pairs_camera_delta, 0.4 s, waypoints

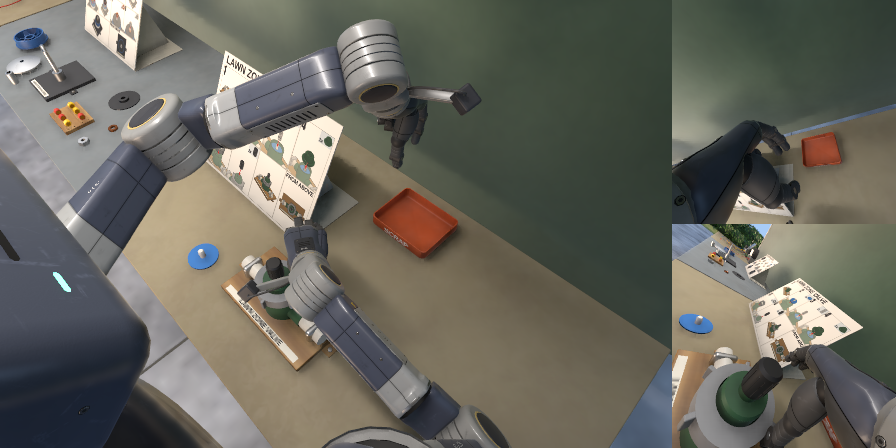R -72 69 875, -2 35 94, -20 -92 34, 96, tips 14 -13 122, 21 107 123, 4 108 124, -13 109 121, -28 104 102. L 107 -120 689, 4 62 78, -41 72 -56, 46, tips 15 -17 124, 24 -77 125, 7 -78 125, -10 -40 67, -21 -39 60. Base. Camera 831, -4 -62 -78

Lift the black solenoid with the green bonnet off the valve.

R: position x=-21 y=-46 z=+35 rotation rx=+0.7 ry=+2.5 rz=+3.3 thumb thumb_x=+0 thumb_y=+4 thumb_z=+0 middle middle_x=+0 middle_y=+0 middle_z=+0 ring ring_x=+0 ring_y=+1 ring_z=+0 little little_x=+0 little_y=+2 little_z=+0 | L: position x=-2 y=+0 z=+0 rotation rx=+0.0 ry=+0.0 rz=+0.0 grip=+1 thumb thumb_x=+0 thumb_y=+0 thumb_z=+0 index index_x=+0 index_y=+0 index_z=+0 middle middle_x=+0 middle_y=+0 middle_z=+0 ring ring_x=+0 ring_y=+0 ring_z=+0 little little_x=+1 little_y=+0 little_z=+0 | base forward=+0 left=+0 turn_left=+0.0
